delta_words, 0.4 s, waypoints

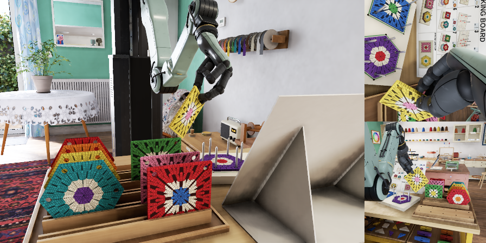R 51 73 713, -50 82 -27, 80 31 -51, 1, tips 19 45 149, 31 65 151, 8 67 149, -13 51 67. Camera 304, 0 20 98, 100 -2 0

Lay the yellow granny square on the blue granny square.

R right 83 down 9 away 34 tipnear 5 ccw 28 tipleft 23 close 1t502513496i498493498m500496498r500499500
